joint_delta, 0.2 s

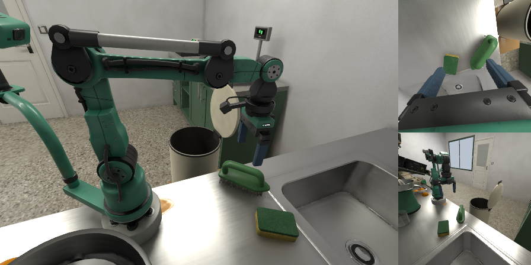R joints 56 -3 94 0 90 -2, 162 -238 1122, 0 1 -100, 81 59 0, 76. Camera -191 -264 1375, 77 33 -54, 41 -91 3

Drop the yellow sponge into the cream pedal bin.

R564617607499495546500
